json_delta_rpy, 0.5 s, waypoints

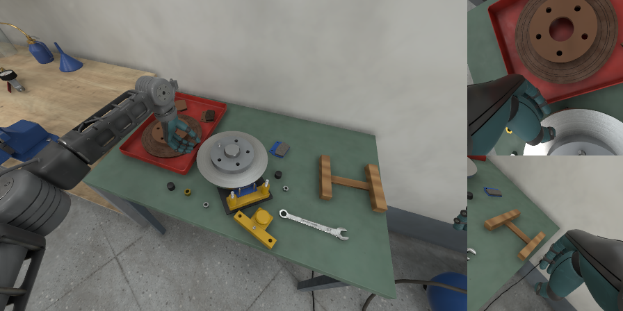R 381 -489 190, 0 -1 -100, 100 -1 0, 23, tips 15 28 124, 21 66 125, 4 67 125, -13 67 122. L 672 179 108, -4 -72 -69, 2 -69 72, 24, tips 15 -28 124, 21 -66 125, 4 -67 126, -13 -67 122. Base. Camera 234 5 617, 61 4 -79, 7 -100 0

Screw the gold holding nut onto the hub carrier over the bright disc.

{"right": {"position": {"x": 0.2, "y": 0.0, "z": 0.1}, "thumb": {"thumb_x": -0.3, "thumb_y": 0.3, "thumb_z": -0.2}, "index": {"index_x": 0.0, "index_y": 0.1, "index_z": 0.0}, "middle": {"middle_x": 0.2, "middle_y": 1.2, "middle_z": 0.8}, "ring": {"ring_x": 0.0, "ring_y": 0.5, "ring_z": 0.5}}, "left": {"position": {"x": 0.1, "y": -0.1, "z": -0.1}, "grip": 0.74, "thumb": {"thumb_x": 0.9, "thumb_y": 39.1, "thumb_z": -1.7}, "index": {"index_x": -5.1, "index_y": -39.4, "index_z": -1.9}, "middle": {"middle_x": 2.2, "middle_y": 24.3, "middle_z": -48.1}, "ring": {"ring_x": 3.0, "ring_y": 27.0, "ring_z": -54.6}}, "base": {"forward": -0.1, "left": -0.5, "turn_left": 0.0}}
